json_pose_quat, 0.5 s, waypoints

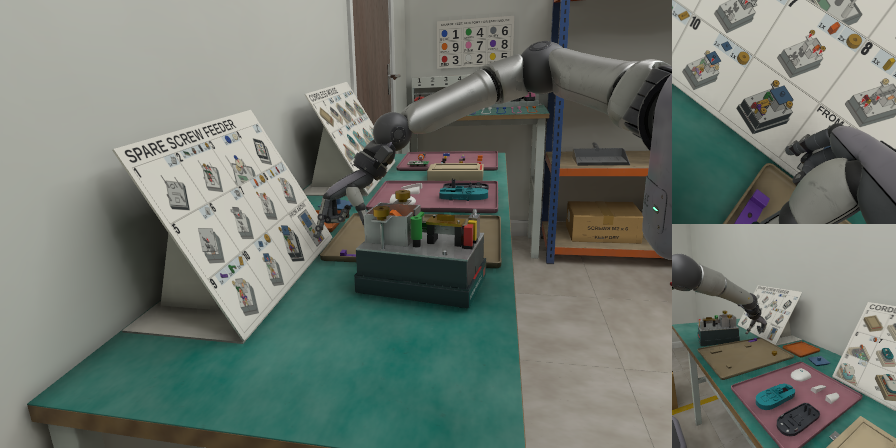R 567 -212 53, -7 34 -94, 100 2 -7, 60, tips 13 -11 103, 13 87 104, 5 36 63, -8 34 55. Base. Camera 311 701 369, 27 -91 -30, -96 -26 -6
{"arm": {"position": [0.567, -0.212, 0.053], "rotation": [0.148, -0.691, -0.700, -0.099], "gripper": 0.060, "thumb": [0.013, -0.011, 0.103], "index": [0.013, 0.087, 0.104], "middle": [0.005, 0.036, 0.063], "ring": [-0.008, 0.034, 0.055]}, "base": [0.000, 0.000, 0.000]}

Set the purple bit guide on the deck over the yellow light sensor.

{"arm": {"position": [0.568, -0.212, 0.034], "gripper": 0.026, "thumb": [0.013, 0.018, 0.104], "index": [0.013, 0.068, 0.105], "ring": [-0.009, 0.034, 0.056]}}
